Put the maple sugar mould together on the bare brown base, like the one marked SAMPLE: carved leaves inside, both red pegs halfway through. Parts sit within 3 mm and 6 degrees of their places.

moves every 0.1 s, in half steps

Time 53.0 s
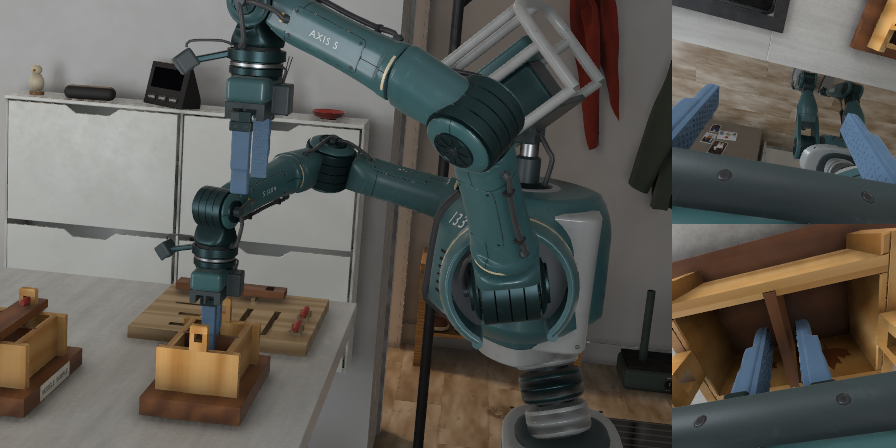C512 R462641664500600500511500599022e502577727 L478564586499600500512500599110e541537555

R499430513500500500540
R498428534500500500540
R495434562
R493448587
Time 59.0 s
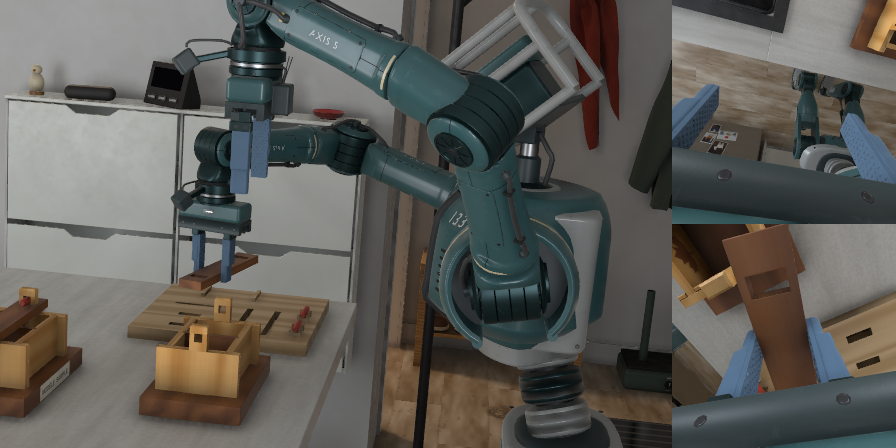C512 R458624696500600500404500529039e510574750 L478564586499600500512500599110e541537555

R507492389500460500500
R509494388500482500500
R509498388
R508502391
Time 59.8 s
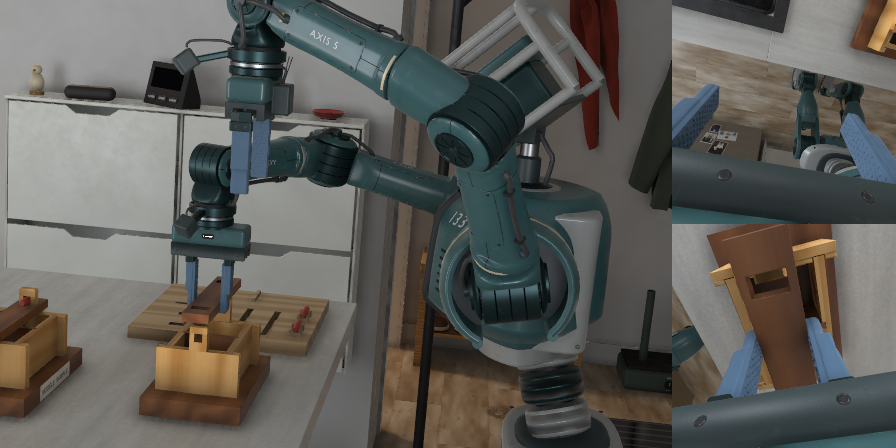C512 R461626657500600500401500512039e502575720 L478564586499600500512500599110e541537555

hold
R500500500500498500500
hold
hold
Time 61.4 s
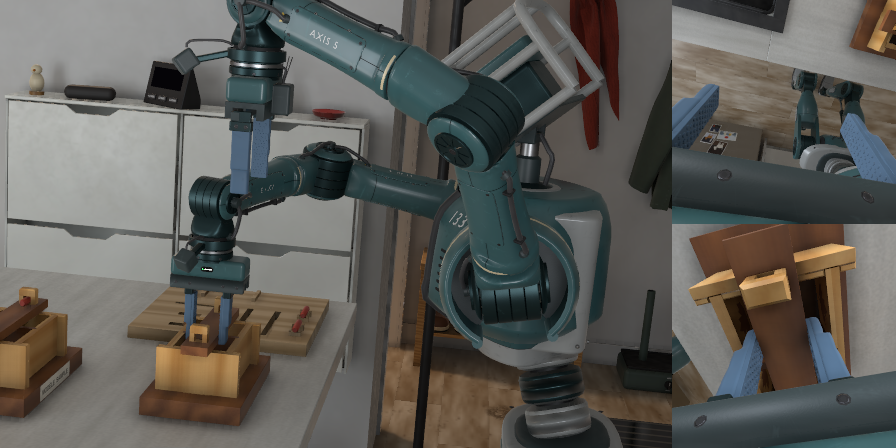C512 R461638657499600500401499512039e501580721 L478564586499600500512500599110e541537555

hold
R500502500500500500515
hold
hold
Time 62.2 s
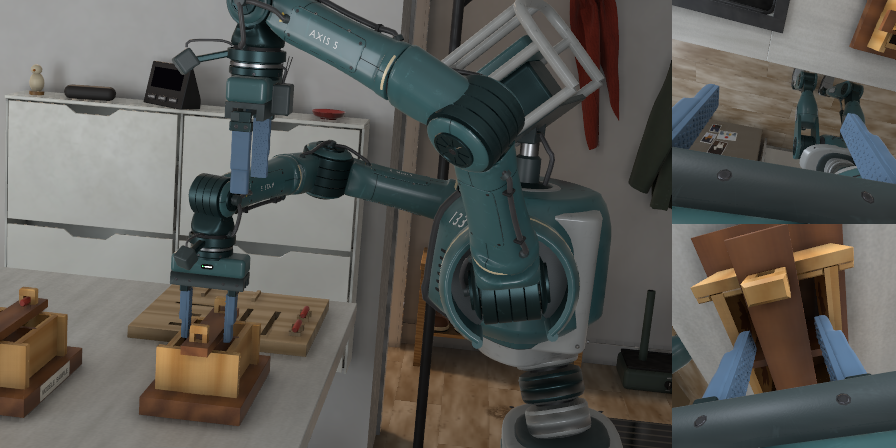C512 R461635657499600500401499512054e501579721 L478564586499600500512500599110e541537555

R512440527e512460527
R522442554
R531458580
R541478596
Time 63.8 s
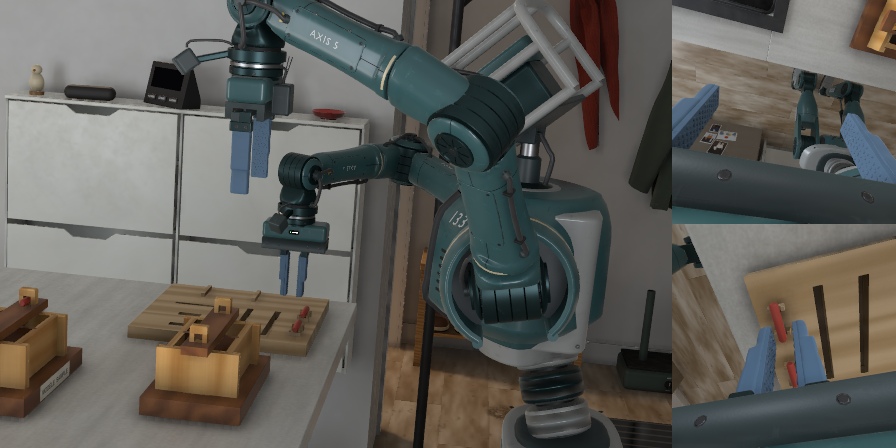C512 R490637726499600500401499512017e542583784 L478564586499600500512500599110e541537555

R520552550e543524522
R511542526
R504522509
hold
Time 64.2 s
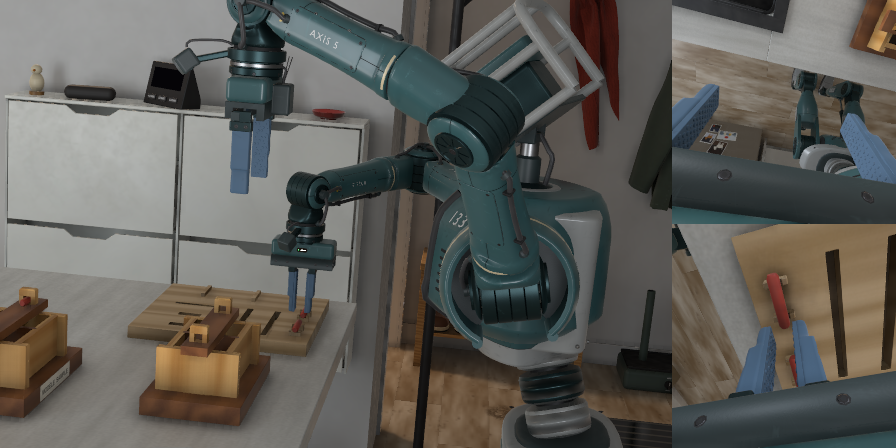C512 R494647736500600500401500512017e549587788 L478564586499600500512500599110e541537555

hold
R499510498
R499522498
R499528498
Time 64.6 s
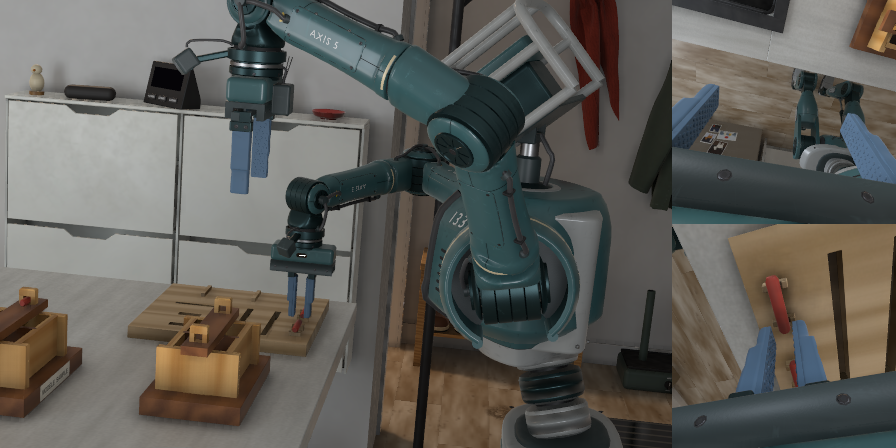C512 R494650736500600500401500512017e548588788 L478564586499600500512500599110e541537555

R500526500
R500516500
hold
R500500500
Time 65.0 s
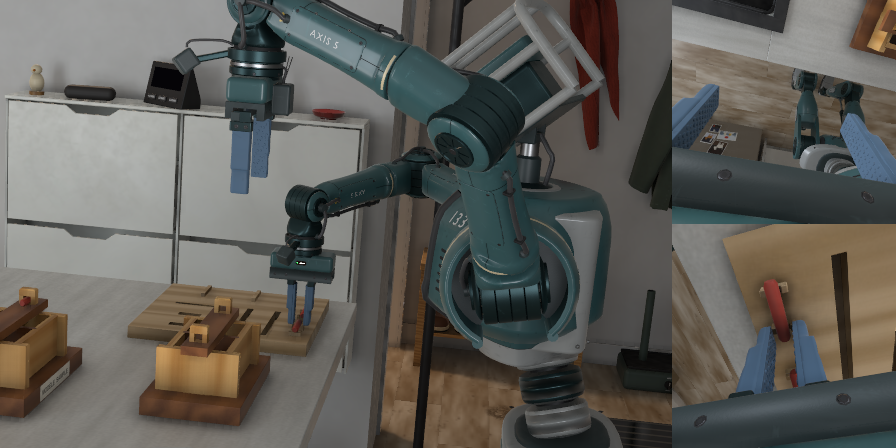C512 R494653735500600500401500512017e548589788 L478564586499600500512500599110e541537555

R500500500500500500483
hold
hold
hold
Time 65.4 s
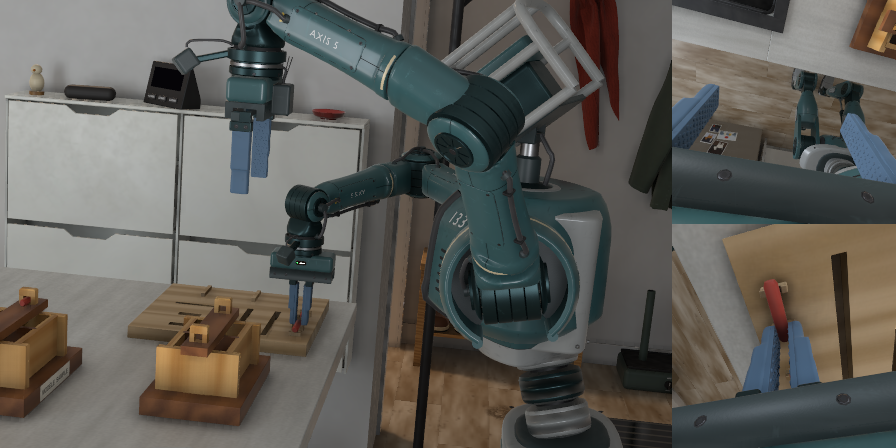C512 R494653736500600500401500512010e548589788 L478564586499600500512500599110e541537555

R500490500
R499474498
R494456492
R484440479
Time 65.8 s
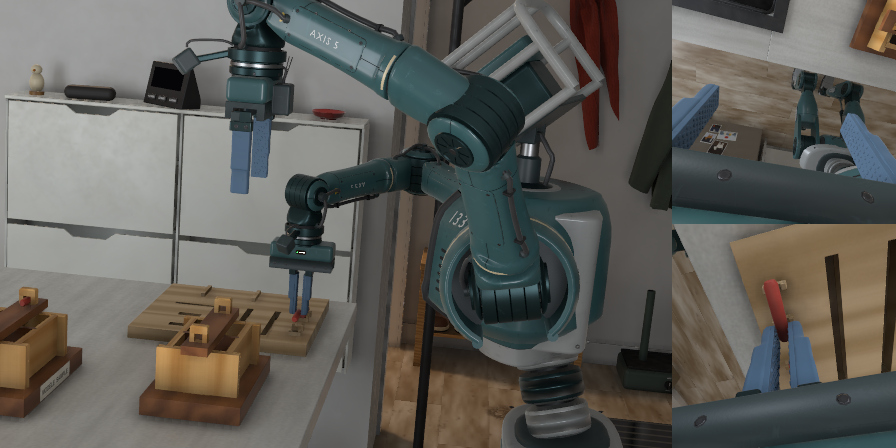C512 R493646734499600500401499512010e547588787 L478564586499600500512500599110e541537555

R470434463
R458436446
R451446434e431462454
R446456428500498500500
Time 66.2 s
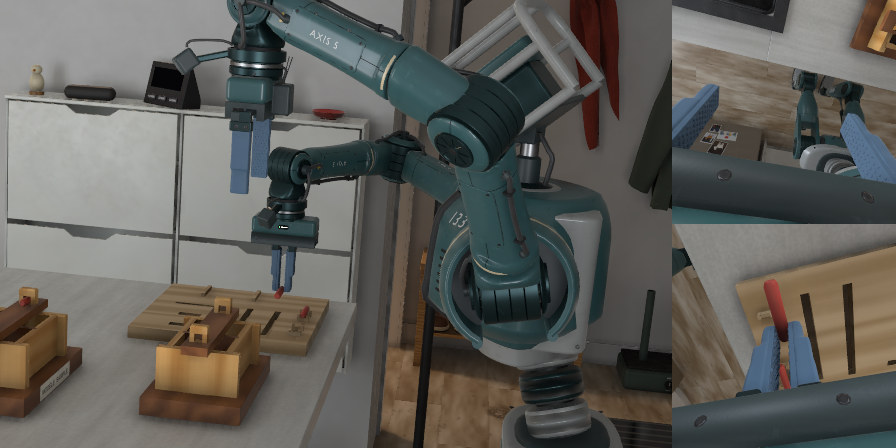C512 R485634723500600501401500512010e536581781 L478564586499600500512500599110e541537555

R442464425
R440472424
R442484423
R442494425
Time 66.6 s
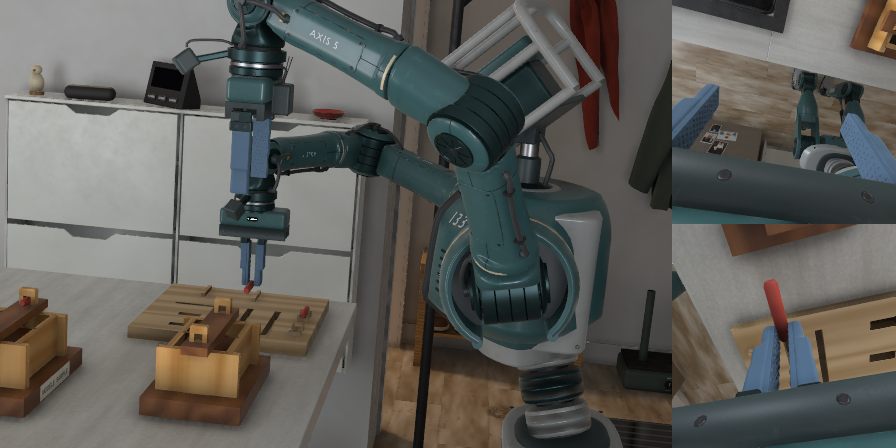C512 R472629707501600501401501512010e521577767 L478564586499600500512500599110e541537555

R453506438
R468518457
R481520478
hold
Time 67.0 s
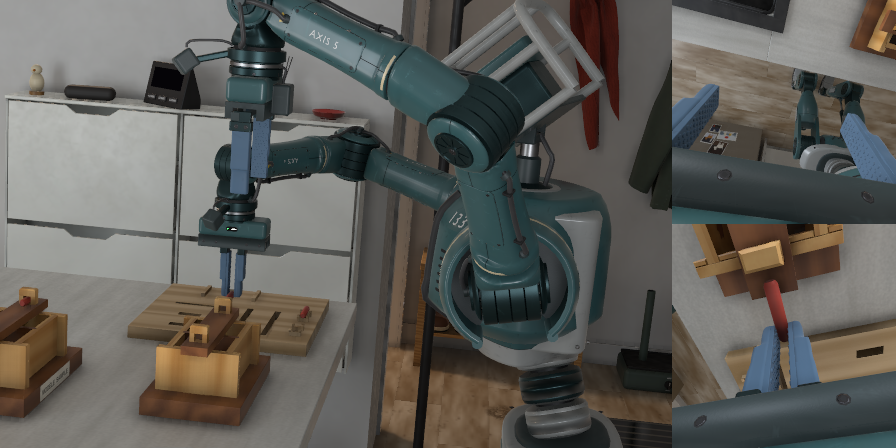C512 R466631699500600500401500512010e513578757 L478564586499600500512500599110e541537555

hold
hold
hold
R501504493496500502500
R500506485495502502500
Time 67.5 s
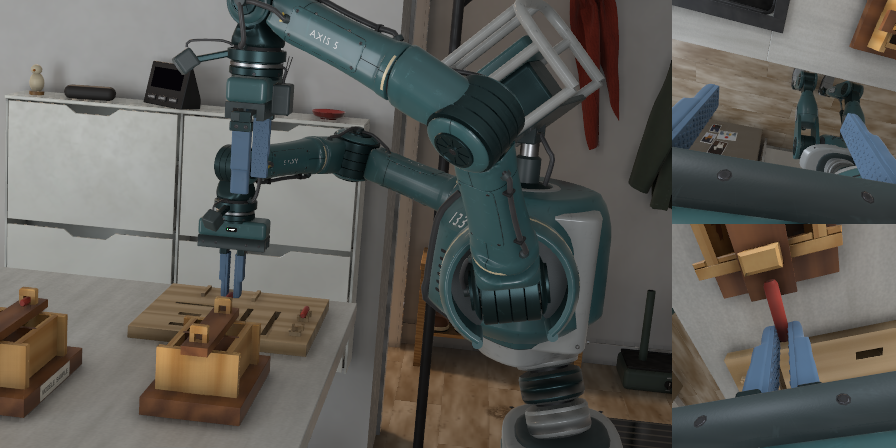C512 R466632698499600499401500512010e513578757 L478564586499600500512500599110e541537555

R500506485
R500502485
R498502486
R498500481e493492485
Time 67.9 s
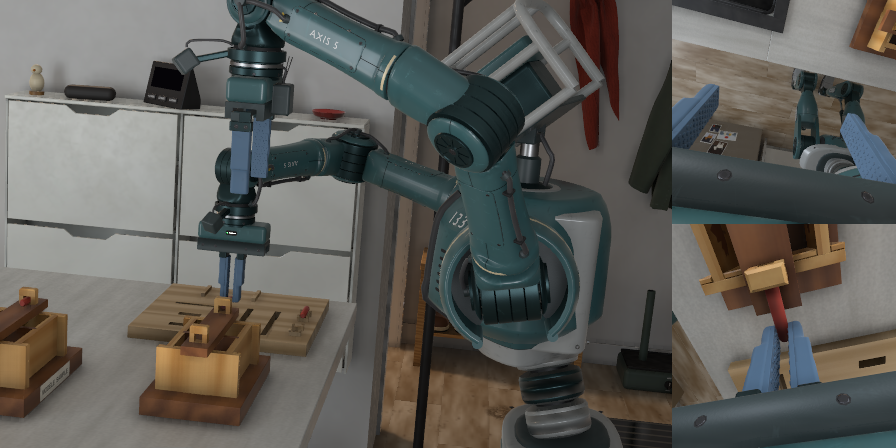C512 R466632695499600498401499512010e512579756 L478564586499600500512500599110e541537555

R496500477
R497498475
R497500475
R498500477
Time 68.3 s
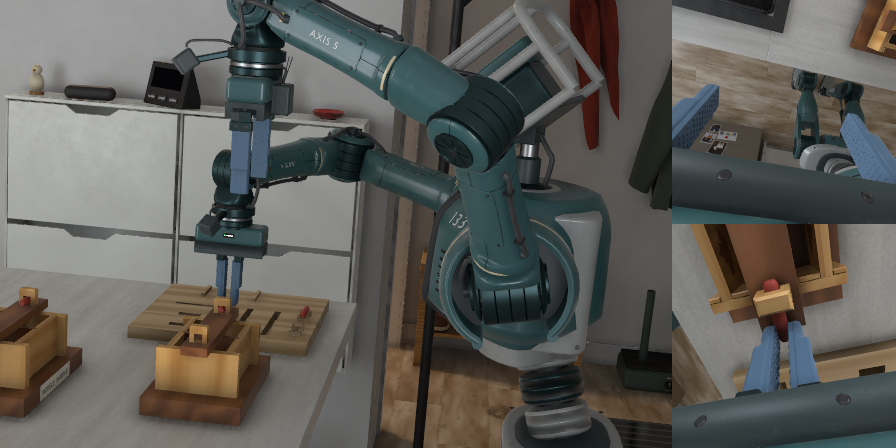C512 R466632691499600498401499512010e510577752 L478564586499600500512500599110e541537555

R498500486
hold
hold
hold
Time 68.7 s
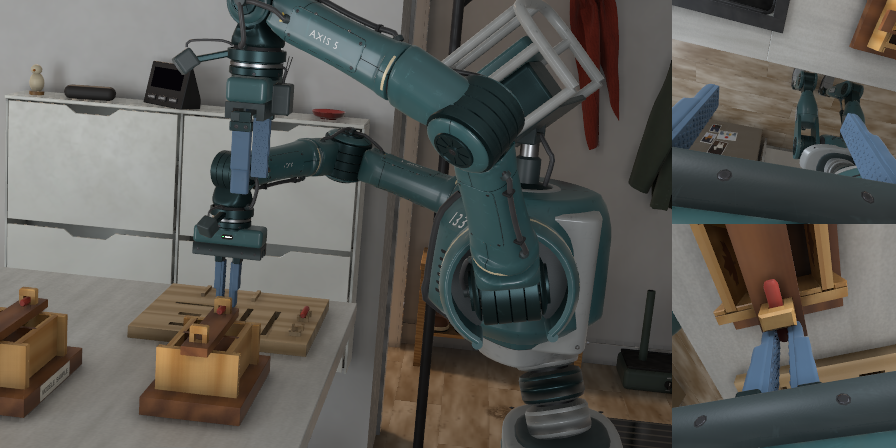C512 R465632688499600498401499512010e510578750 L478564586499600500512500599110e541537555

R500500500500500500515
hold
hold
hold
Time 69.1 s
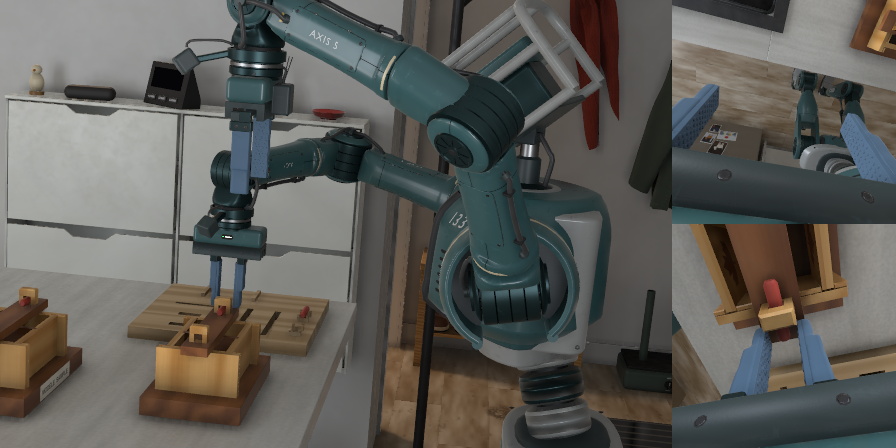C512 R465632688499600498401499513025e510578750 L478564586499600500512500599110e541537555

R501492502
R502476504
R509468520500500500493
R521472547
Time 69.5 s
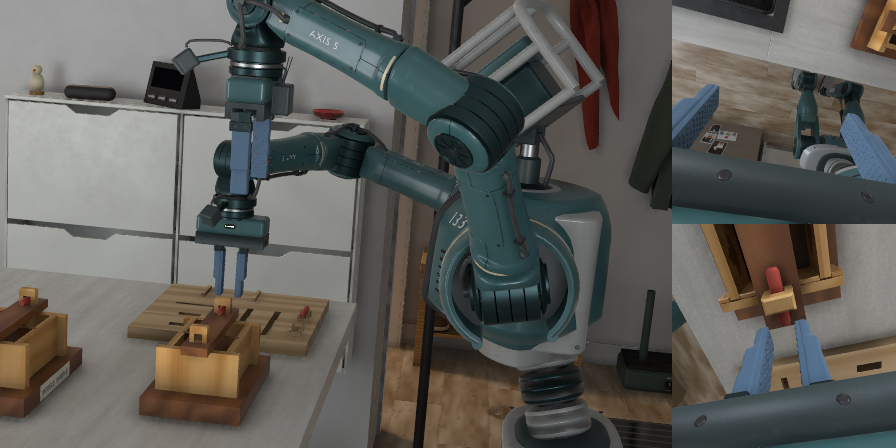C512 R467628691499600498401499512018e511576752 L478564586499600500512500599110e541537555

R533484575
R541494591
R546502598
R546506598
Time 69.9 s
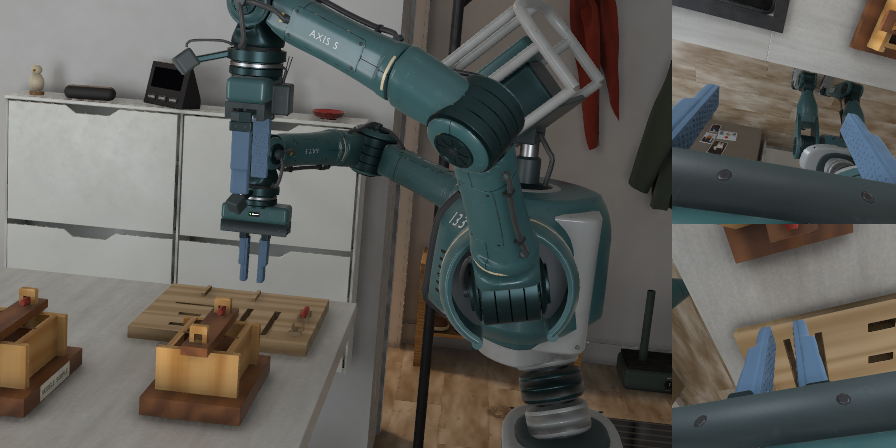C512 R475627710498600498401499512018e522577767 L478564586499600500512500599110e541537555

R544512599501498497500e573510570
R545516600
R546520598502500499500
R546522598
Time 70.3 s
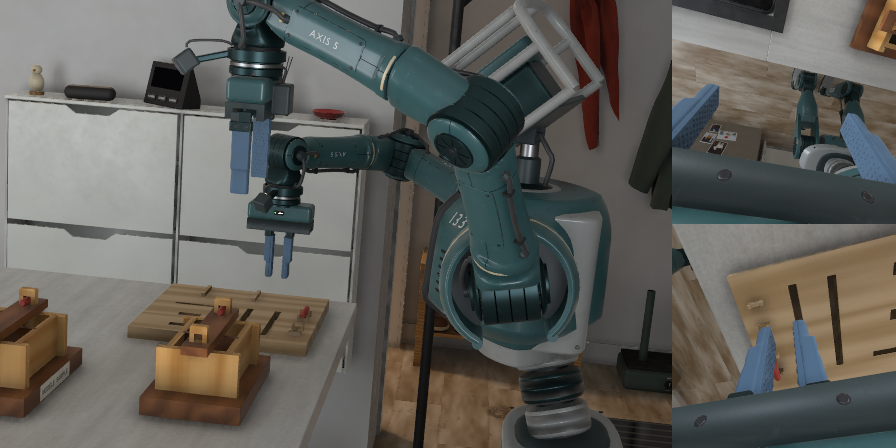C512 R485630731499600498401499512018e538580781 L478564586499600500512500599110e541537555

R545528596502500499500
R542532595
R541540591
R538550586502500499500
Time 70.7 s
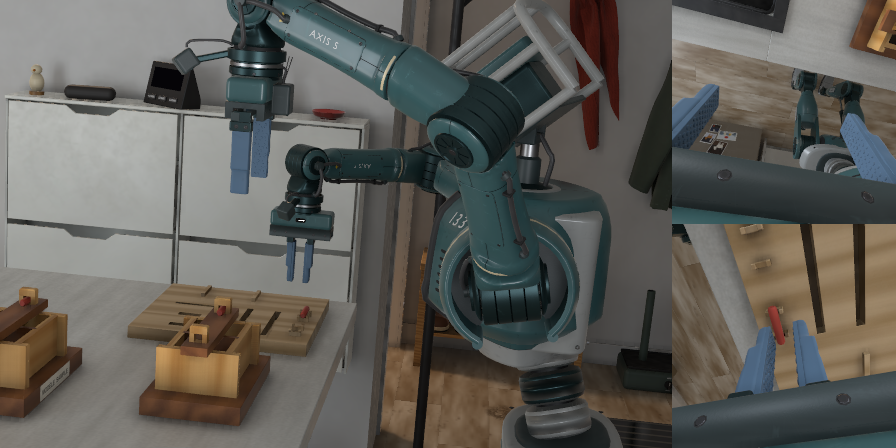C512 R493638750499600499401499512018e556587790 L478564586499600500512500599110e541537555

R532554567
R520550539502500499500
R508536518
hold
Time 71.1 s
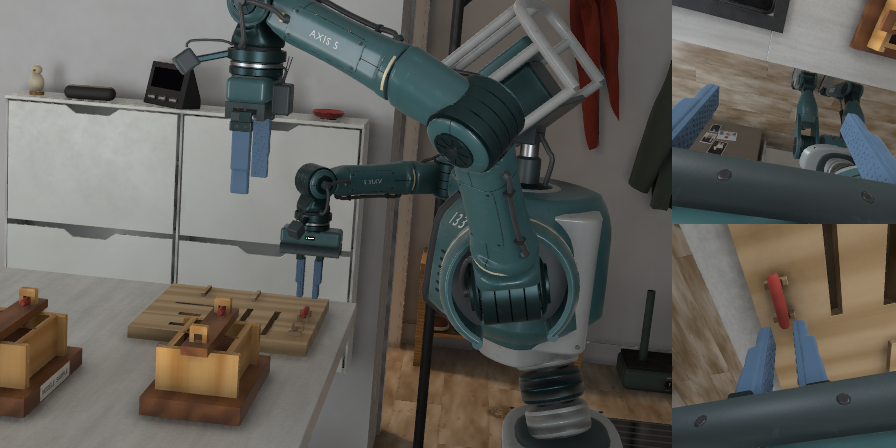C512 R497646758499600499401499512018e564591792 L478564586499600500512500599110e541537555

R499504503
hold
R500500500
R500506500
R499518498502500499500
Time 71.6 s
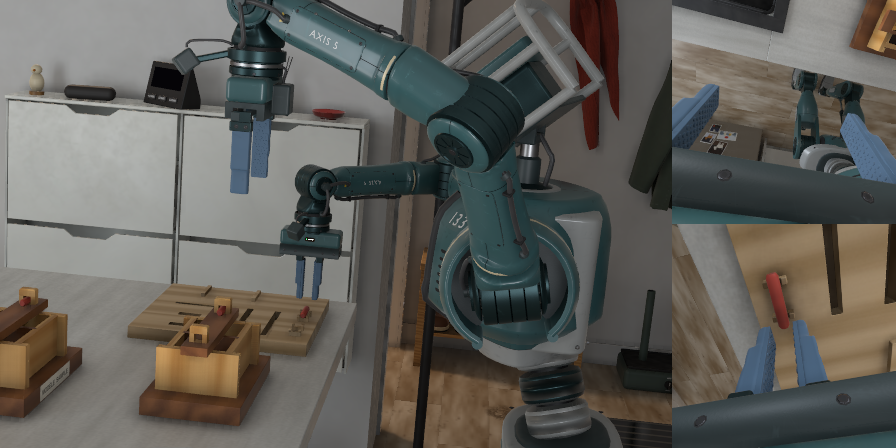C512 R497647758499600500401499512018e564591792 L478564586499600500512500599110e541537555

R499526498
R500526500
R503520501
R502510499
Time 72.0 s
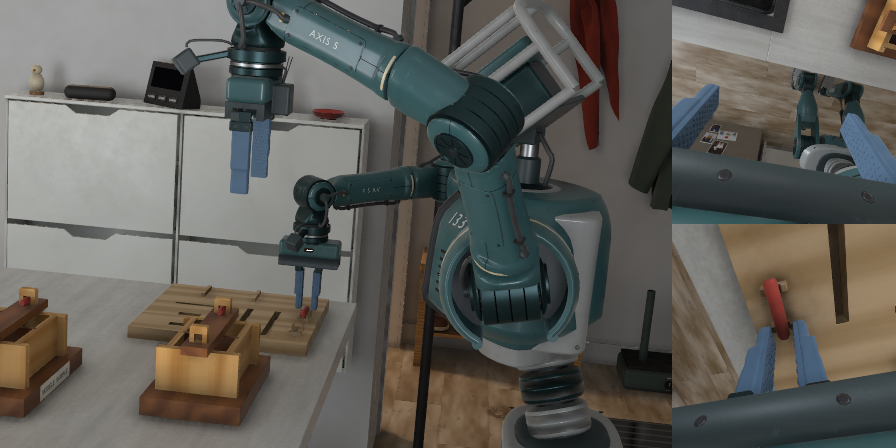C512 R497652758500600500401500512018e564592792 L478564586499600500512500599110e541537555

hold
hold
R500500500500500500482
hold
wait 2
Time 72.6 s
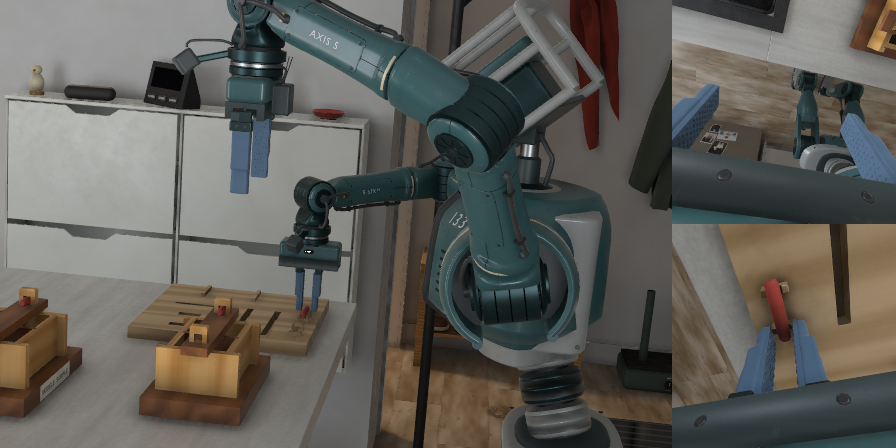C512 R497653758500600500401500512013e564592792 L478564586499600500512500599110e541537555

hold
hold
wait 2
R500490500
R499470498e497486497
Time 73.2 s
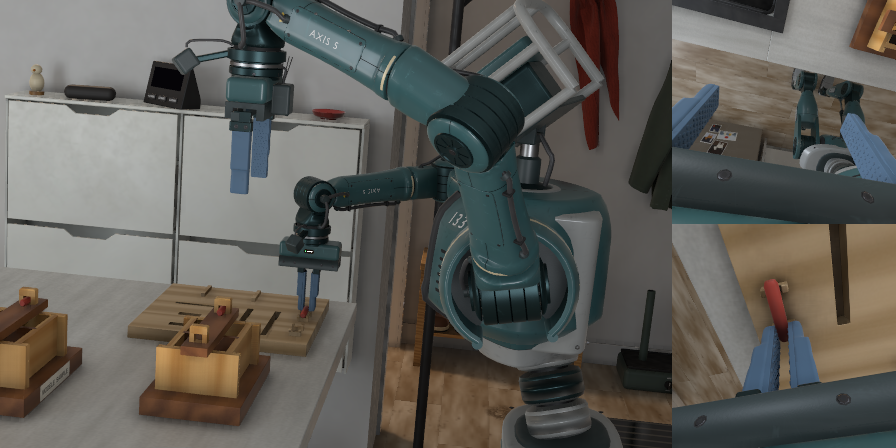C512 R497652758500600500401500512010e564592792 L478564586499600500512500599110e541537555

R492450482
R482436455
R475434430
R469440415
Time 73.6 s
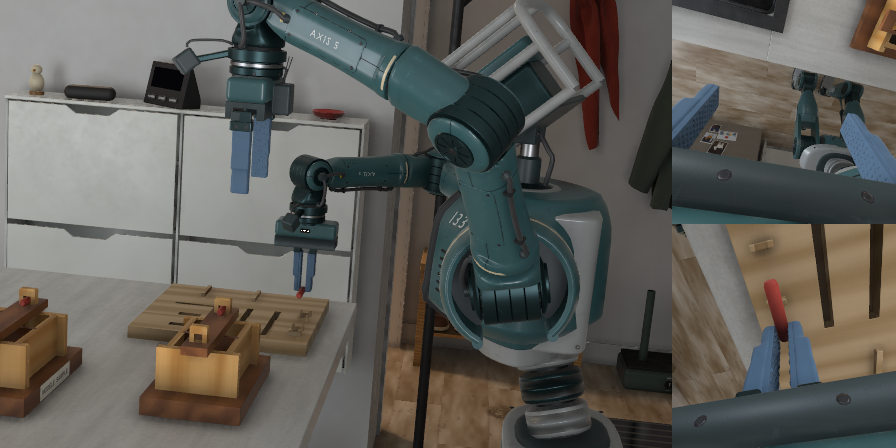C512 R494640750499600501401499512010e557587791 L478564586499600500512500599110e541537555

R466450405
R464458400e413464458
R462464396e414462451
R462470396
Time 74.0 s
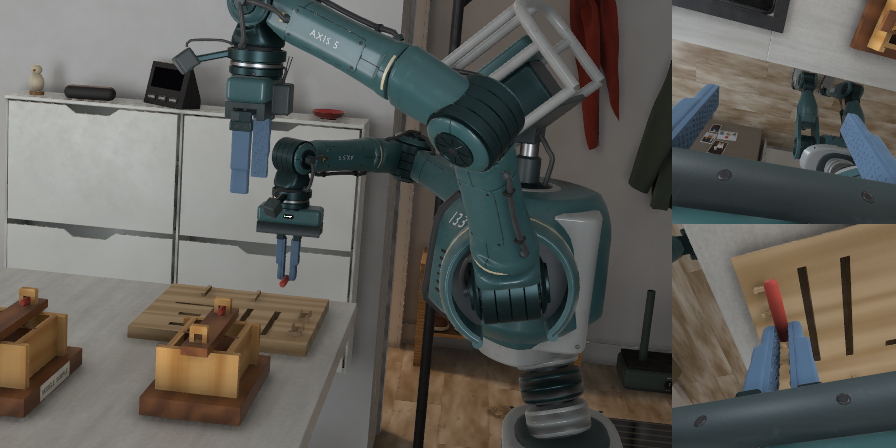C512 R487631729500600501401500512010e539580782 L478564586499600500512500599110e541537555

R462474396
R462478395
R462482395
R462484395e433478418
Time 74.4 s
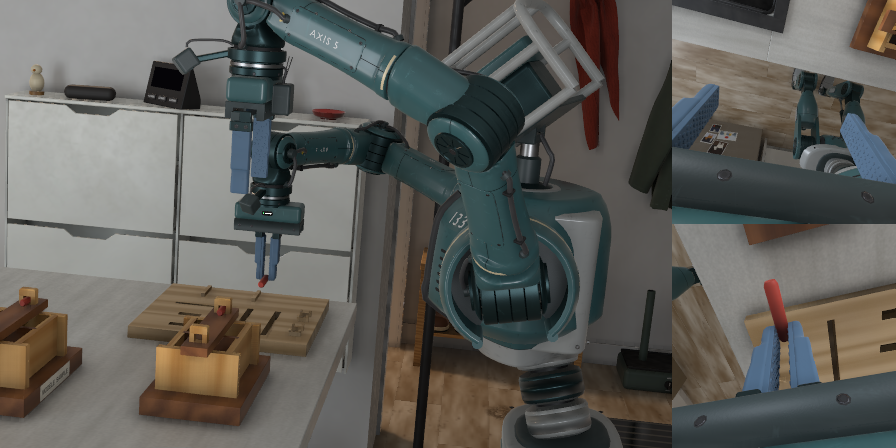C512 R479626707500600501401500512010e522575768 L478564586499600500512500599110e541537555

R462488395e439478413
R461490393
R461496393
R461500393
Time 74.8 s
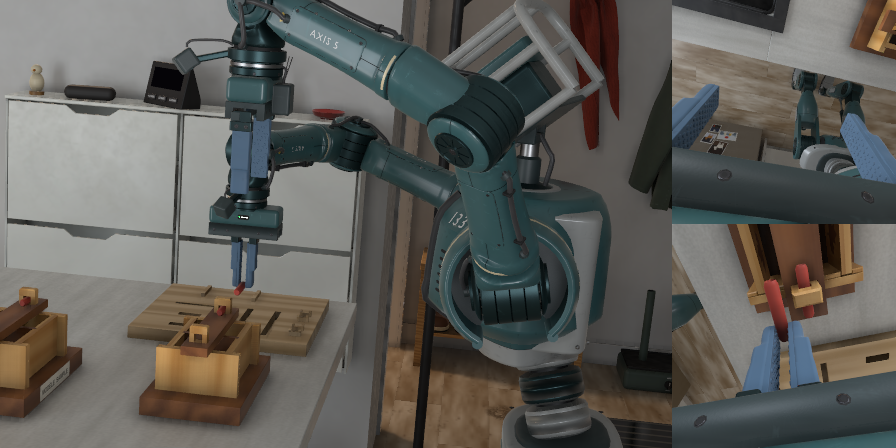C512 R471624684500600501401500512010e510572748 L478564586499600500512500599110e541537555

R462508395
R463518398
R470530417
R480538445
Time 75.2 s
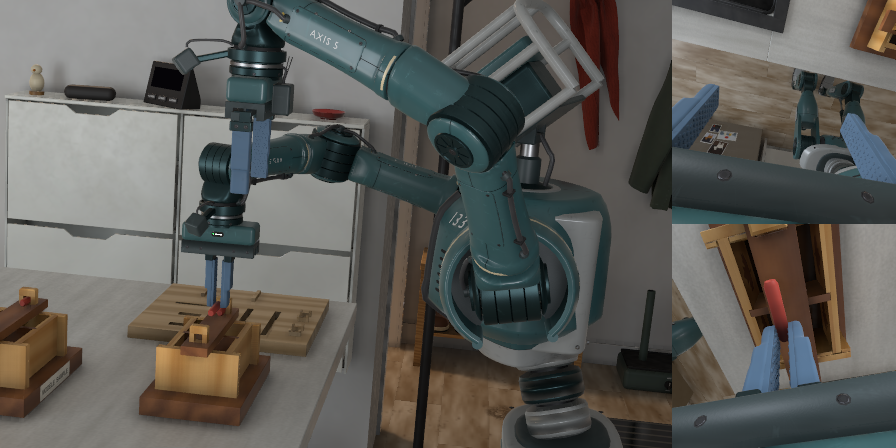C512 R463627664501600501401501512010e503575727 L478564586499600500512500599110e541537555

R488532473
hold
R498504501
hold
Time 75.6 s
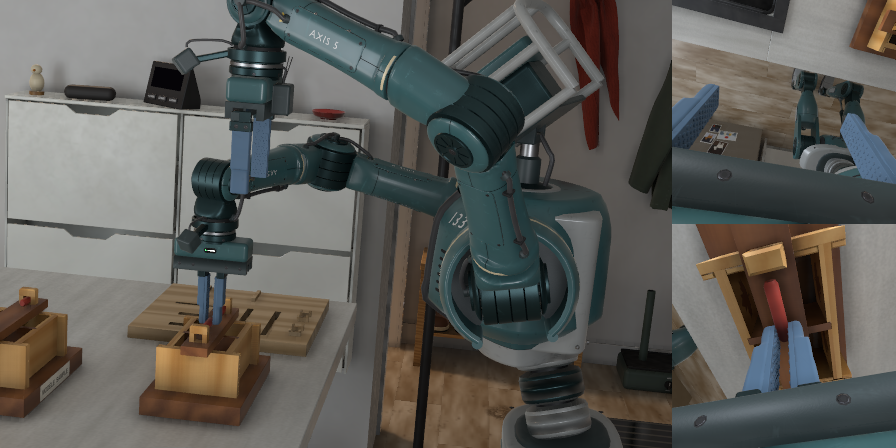C512 R462631660500600500401500512010e502577724 L478564586499600500512500599110e541537555

hold
hold
R498504495
R497508488498500501500
R495508485
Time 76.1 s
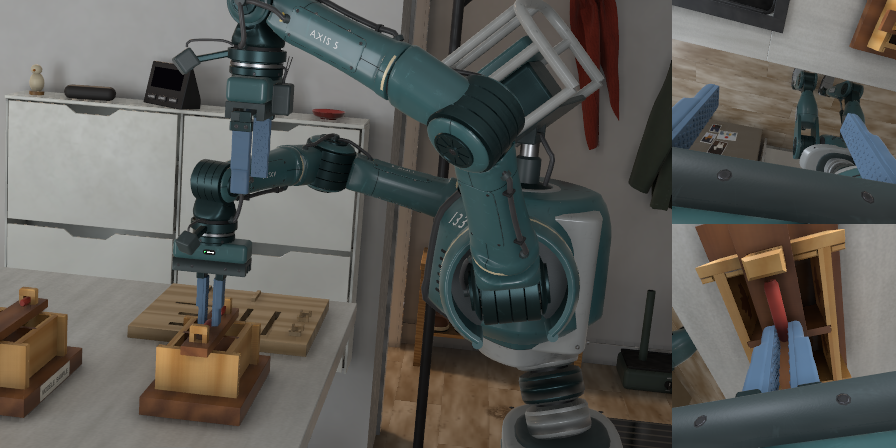C512 R462632659500600500401500512010e502577723 L478564586499600500512500599110e541537555

R498504486
R498500486
R499500483
R496500477
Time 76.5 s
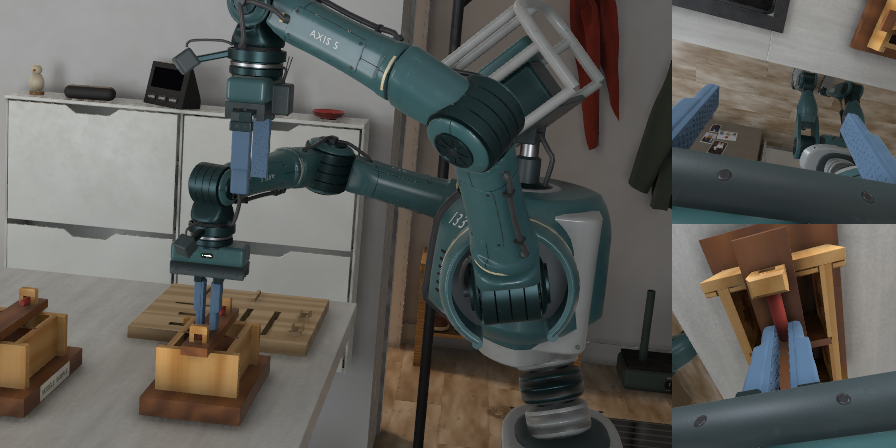C512 R461632656500600500401500512010e501578720 L478564586499600500512500599110e541537555

R497500473
R497500475
R498500477
R498500486
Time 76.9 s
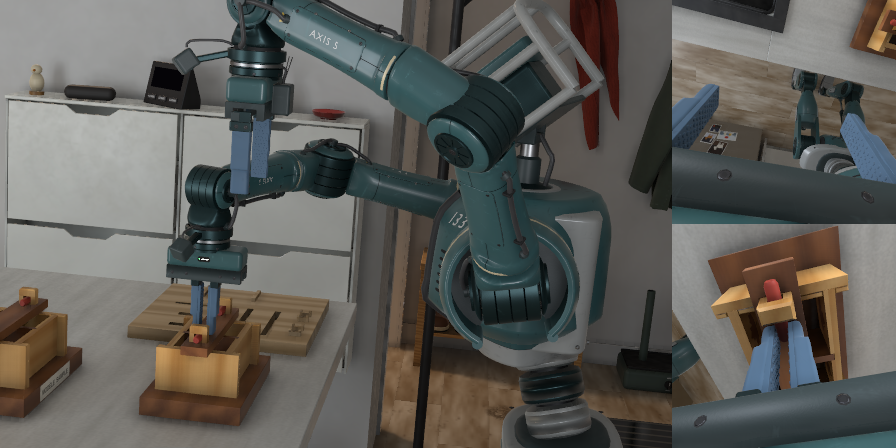C512 R461632650500600500401500512010e501578714 L478564586499600500512500599110e541537555

hold
hold
hold
R500500500500500500515
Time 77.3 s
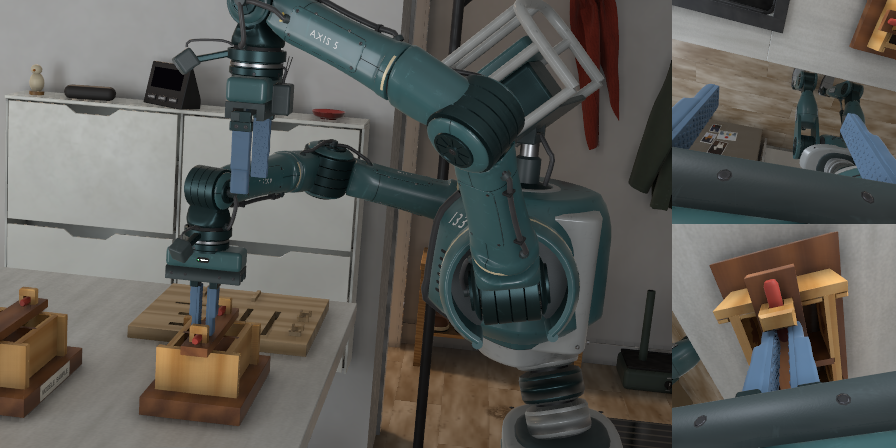C512 R460632650500600499401500512010e501579713 L478564586499600500512500599110e541537555

hold
hold
hold
R500490500
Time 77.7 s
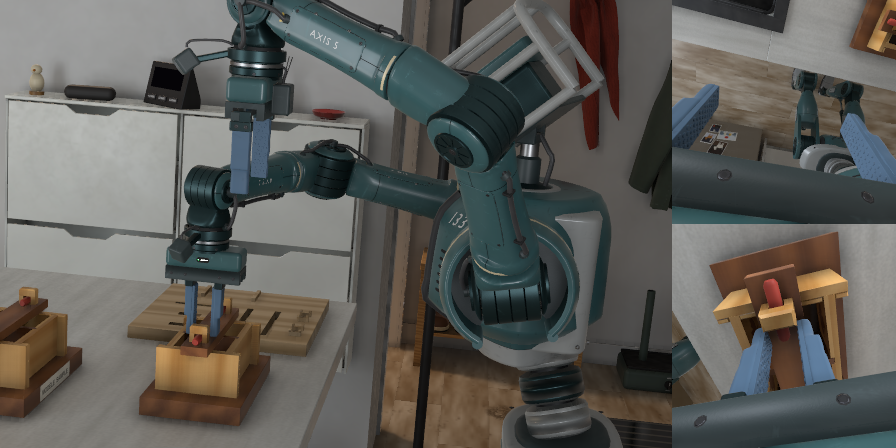C512 R460632650500600500401500512025e501579713 L478564586499600500512500599110e541537555

R500472500
R502452499500500500540
R505436498500500500540
R515426495500500500540
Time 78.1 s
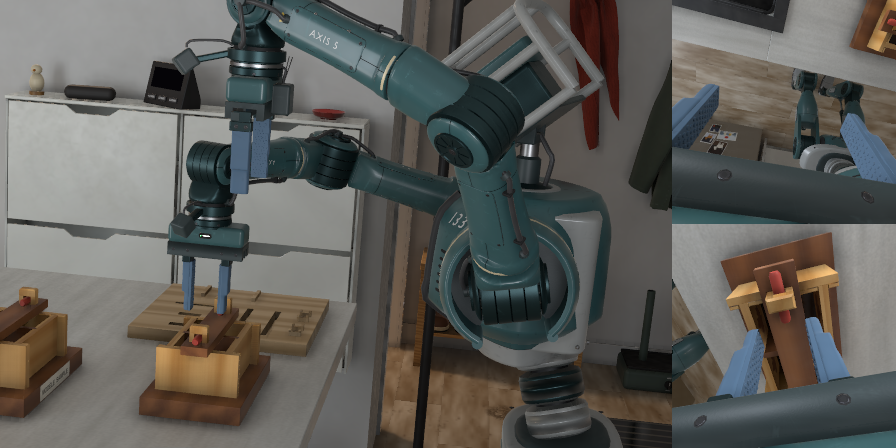C512 R461622650499600500401499512043e502574713 L478564586499600500512500599110e541537555

R530422489500500500540
R544424485499500498532
R553430481
R549446482
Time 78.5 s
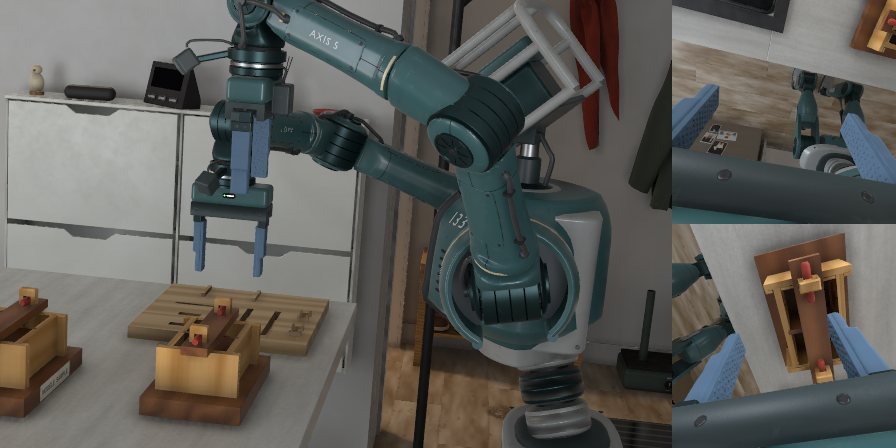C512 R470606646500600499401500512079e505566712 L478564586499600500512500599110e541537555

R539462485
R525478491
R512492497
hold
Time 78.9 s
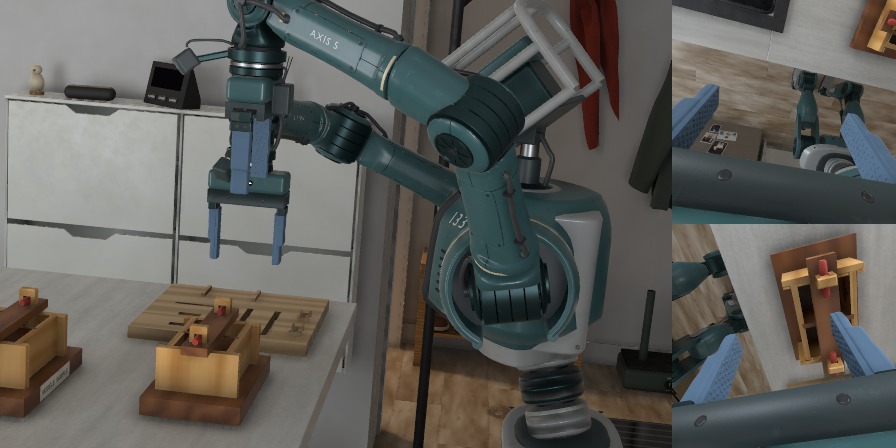C512 R475602645500600499401500512080e506563712 L478564586499600500512500599110e541537555

R500500500
hold
hold
hold
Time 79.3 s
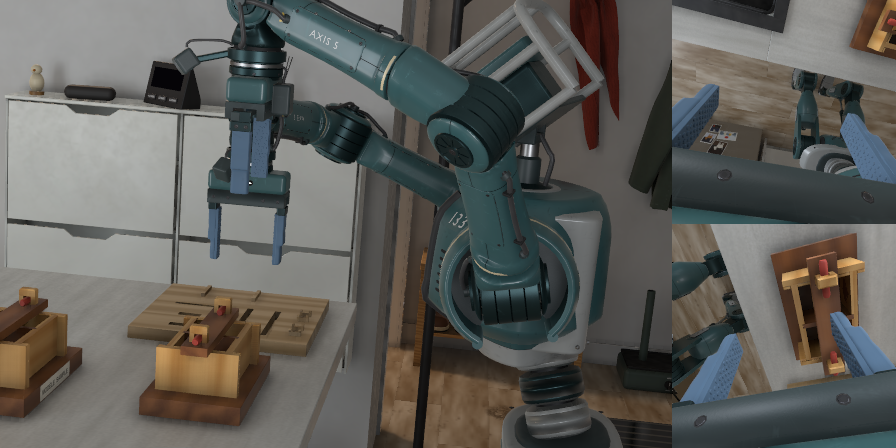C512 R475602645500600499401500512080e506563712 L478564586499600500512500599110e541537555

hold
hold
hold
hold
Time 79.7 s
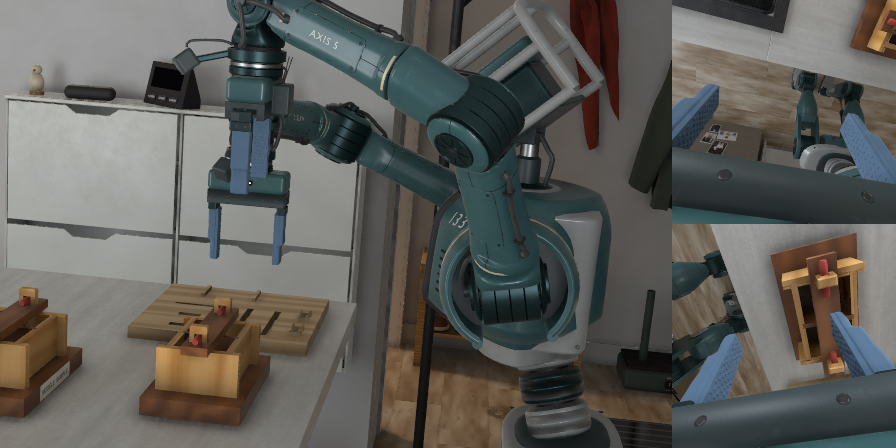C512 R475602645500600499401500512080e506563712 L478564586499600500512500599110e541537555

done
